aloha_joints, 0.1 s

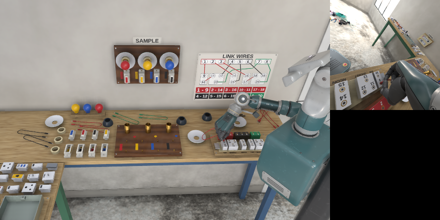R joints 31 55 -42 107 -86 72 118, 423 -143 905, 1 6 -100, -7 100 6, 0, tips 18 41 104, 19 52 106, 7 45 63, -10 42 56, -22 42 51. Torso joints 754. Base. Camera -174 769 1916, 59 -51 -63, -63 -77 3
[0.544, 0.957, -0.736, 1.864, -1.495, 1.250, 2.065, 0.00, 0.018, 0.041, 0.104, 0.019, 0.052, 0.106, 0.007, 0.045, 0.063, -0.010, 0.042, 0.056, -0.022, 0.042, 0.051, 0.754, 0.000, 0.000, 0.000]

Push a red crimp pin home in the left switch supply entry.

[0.531, 0.953, -0.745, 1.848, -1.507, 1.241, 2.048, 0.00, 0.022, 0.066, 0.086, 0.025, 0.029, 0.088, 0.007, 0.045, 0.063, -0.010, 0.043, 0.056, -0.021, 0.041, 0.051, 0.753, 0.000, 0.000, 0.000]
